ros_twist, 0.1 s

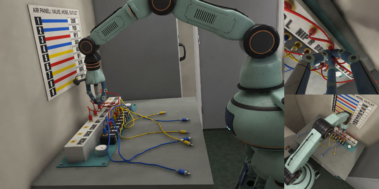R 655 -57 962, 3 -10 -99, 35 -93 11, 2, tips 0 -9 147, 9 5 148, -8 5 148. Base. Camera 253 1000 1271, 18 -95 -26, -98 -16 -11

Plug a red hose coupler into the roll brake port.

twist: {linear: {x: 0.000, y: -0.002, z: -0.037}, angular: {x: 0.00, y: 0.00, z: 0.00}}
gripper: {position: 0.000}
thumb: {thumb_x: 0.000, thumb_y: 0.000, thumb_z: 0.000}
index: {index_x: -0.030, index_y: -0.012, index_z: -0.002}
middle: {middle_x: 0.000, middle_y: 0.000, middle_z: 0.000}
cmd_vel: {linear: {x: 0.000, y: 0.000}, angular: {z: 0.00}}
